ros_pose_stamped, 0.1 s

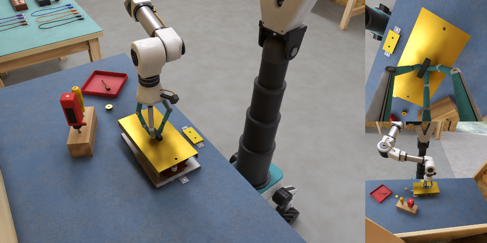R 511 -53 96, 1 0 -100, 99 -10 1, 9, tips 0 -20 200, 8 3 198, -3 3 198. Base. Camera 884 592 808, -45 -59 -67, -79 61 0
pose: {position: {x: 0.5114, y: -0.0531, z: 0.0959}, orientation: {x: 0.742, y: 0.671, z: 0.002, w: 0.002}}
gripper: {position: 0.0092}
thumb: {thumb_x: 0.0000, thumb_y: -0.0200, thumb_z: 0.1996}
index: {index_x: 0.0076, index_y: 0.0033, index_z: 0.1979}
middle: {middle_x: -0.0031, middle_y: 0.0035, middle_z: 0.1985}
base: {forward: 0.0000, left: 0.0000, turn_left: 0.000}

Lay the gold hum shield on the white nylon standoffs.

pose: {position: {x: 0.5112, y: -0.0531, z: 0.0938}, orientation: {x: 0.745, y: 0.667, z: 0.000, w: -0.007}}
gripper: {position: 0.0000}
thumb: {thumb_x: 0.0000, thumb_y: -0.0032, thumb_z: 0.1948}
index: {index_x: 0.0038, index_y: -0.0051, index_z: 0.1954}
middle: {middle_x: 0.0033, middle_y: -0.0113, middle_z: 0.1932}
